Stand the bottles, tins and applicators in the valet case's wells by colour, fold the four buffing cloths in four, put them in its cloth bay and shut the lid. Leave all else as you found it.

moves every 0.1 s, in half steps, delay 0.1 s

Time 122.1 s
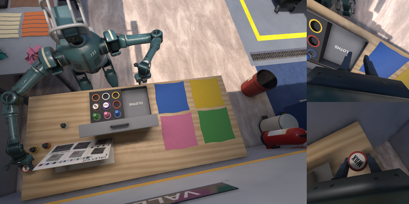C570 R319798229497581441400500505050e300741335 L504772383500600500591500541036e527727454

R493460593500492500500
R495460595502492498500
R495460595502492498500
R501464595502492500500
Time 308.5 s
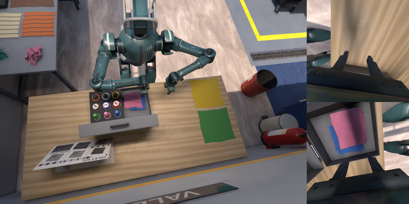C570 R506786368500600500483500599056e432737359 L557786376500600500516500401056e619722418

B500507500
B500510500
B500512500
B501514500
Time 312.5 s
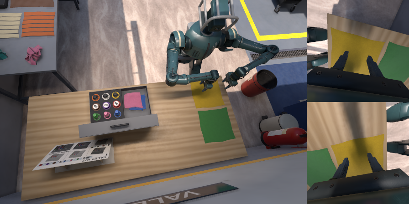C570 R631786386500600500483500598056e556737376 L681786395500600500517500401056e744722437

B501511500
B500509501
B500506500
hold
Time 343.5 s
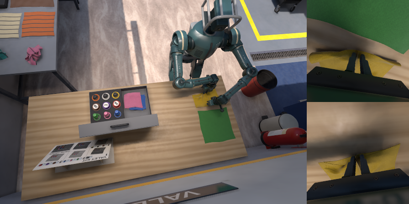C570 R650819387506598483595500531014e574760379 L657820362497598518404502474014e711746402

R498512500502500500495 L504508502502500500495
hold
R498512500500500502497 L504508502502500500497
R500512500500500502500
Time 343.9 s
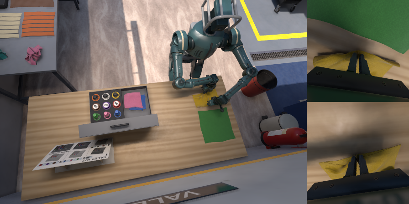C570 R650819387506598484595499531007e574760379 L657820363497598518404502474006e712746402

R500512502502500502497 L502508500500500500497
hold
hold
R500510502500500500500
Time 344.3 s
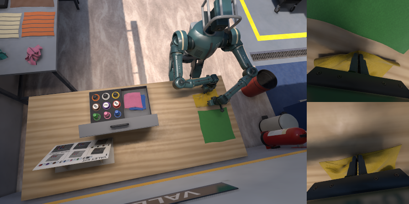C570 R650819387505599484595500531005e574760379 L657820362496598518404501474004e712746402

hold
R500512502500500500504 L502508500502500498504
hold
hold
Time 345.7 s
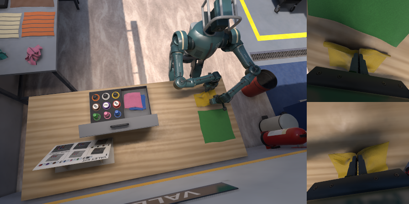C570 R650807388506598483595500531005e574754378 L657807363497598518404502474002e713738402

R491446505498504500500 L489446505498504500500
R489448507498506500500 L487448508498504500500
R487448510498506500500 L485446510498504500500
R483448512498506500500 L483448512498504500500
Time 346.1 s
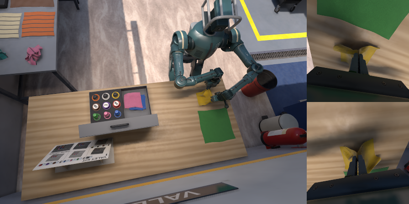C570 R647795389505598482596500528005e573748377 L654795364498599516403502476002e713733403

R481450512498506500500 L479450513498504500500e494470501
R478458517496508498500e488458499 L472458517498506500500e488468499
R470466522496508498500e484450498 L464466522496506498500e486474498
R465478526496508500500e480462498 L459478527496506498500
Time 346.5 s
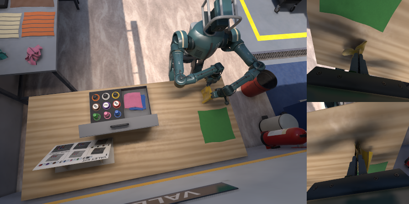C570 R642786393505598479597500523005e571740376 L649786368499599514402502480002e711727403

R463488527496508500500 L457488525496506500500
R470494522496508500500e486484500 L464494520498506500500
R480494515e490480501 L476496515
R489498507500502500500
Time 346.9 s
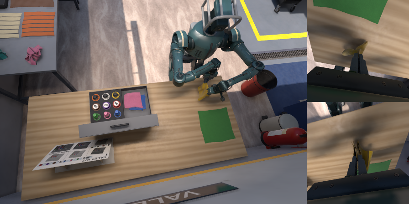C570 R636784397504597476598500518005e567736376 L641784372500599512401502483002e707726402

R496500502
L500500500498500500500
L500500500
hold
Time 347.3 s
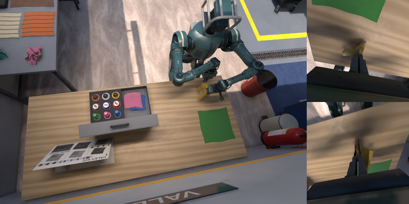C570 R636784398504597476598500518005e567736376 L641784373500599511401502484002e707726402

hold
hold
hold
hold
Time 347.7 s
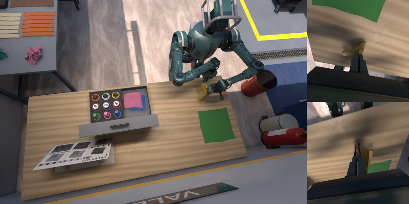C570 R636784398504597476598500518005e567736376 L641784373500599511401502484002e707726402

hold
hold
hold
hold
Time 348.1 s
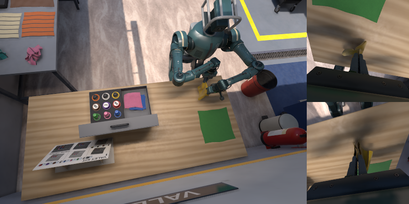C570 R636784398504597476598500518005e567736376 L641784373500599511401502484002e707726402

hold
hold
hold
hold
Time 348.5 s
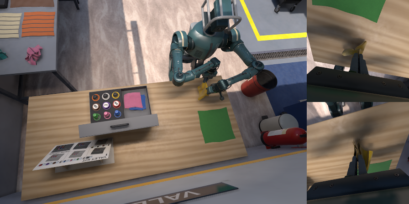C570 R636784398504597476598500518005e567736376 L641784373500599511401502484002e707726402

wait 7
B500499500
B500496500
B500494500
B500491500
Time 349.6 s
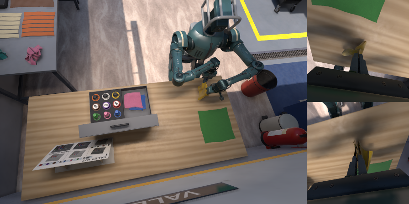C570 R634784397504597476598500518005e566736376 L640784372500599511401502484002e706726401

B500488500
B500485501
B499483501
B499481501
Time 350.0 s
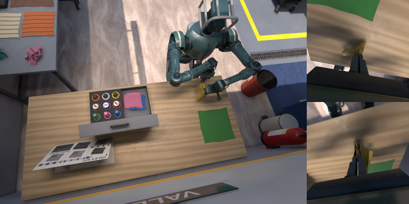C570 R629784397504597476598500518005e560736375 L634784371500599511401502483002e700726401

B499479500
B500476500
R500500500 B500474500
B500472501
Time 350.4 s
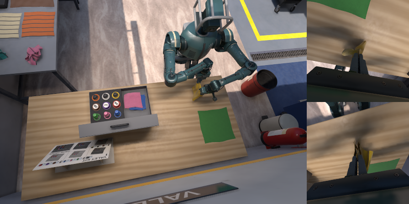C570 R619784395504597476598500518005e550736373 L624784370500599511401502483002e691726399

B499470501
B499468501
B499466501
B500465501
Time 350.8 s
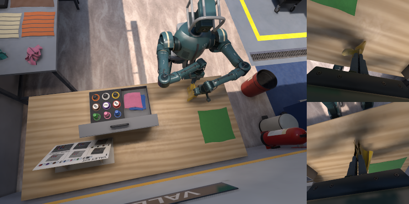C570 R606784393504597476598500519005e537736371 L611784368500599511401502483002e678726397

B499464501
B499463501
B499461501
B500460501
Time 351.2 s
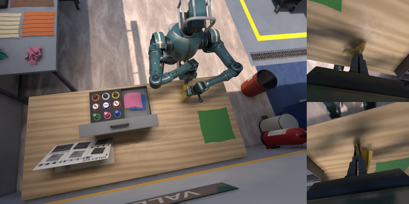C570 R591784391504597476598500519005e522736369 L596784366500599511402502483002e662726395

B499460501
B499459501
B499459501
B499459501
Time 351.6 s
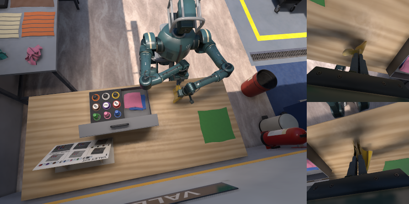C570 R574784388504597476598500519005e505736366 L579784363500599511402502482002e645726393

B499459501
B499459501
B500459501
B500460501
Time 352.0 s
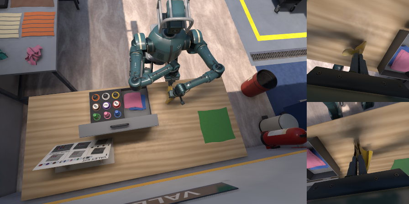C570 R557784385505597476598500519005e488736363 L562784360500599511402502482002e629726390

B499461501
B499462501
B499463501
B499465501
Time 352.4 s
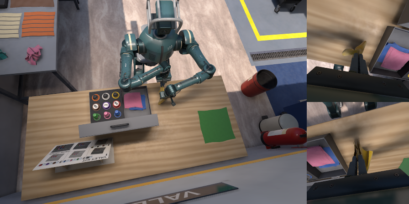C570 R541784383505597476598500520005e473736360 L547784358500599511402502482002e613726388

B499466500
B500467500
B500469501
B499471501
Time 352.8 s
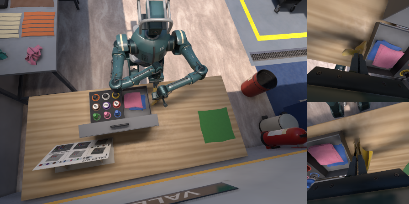C570 R527784380505597476598500520005e459736357 L533784355500599511402502482002e599726385

B499473501
B499475501
B500477500
B500480500
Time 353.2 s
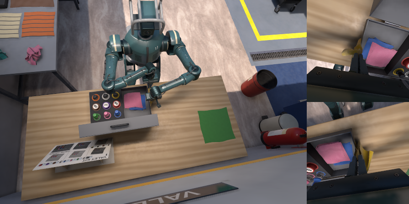C570 R517784378505597476598500520005e449736355 L523784353500599511402502482002e589726384

B500482500
B499485501
B500487501
B500490500
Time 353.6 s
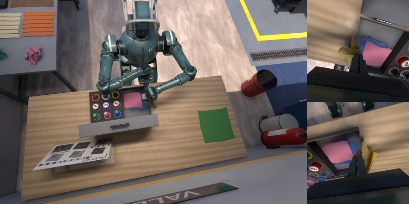C570 R510784377505597476598500520005e442736354 L516784352500599511402502481002e582726383

B500492500
B500495500
hold
hold
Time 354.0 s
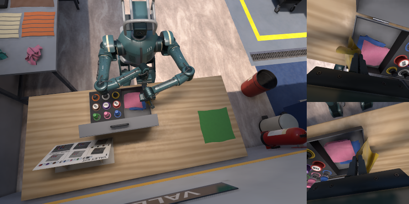C570 R508784377505597476598500520005e440736354 L514784352500599511402502481002e580726382

hold
hold
hold
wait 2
R492502499 L492502499
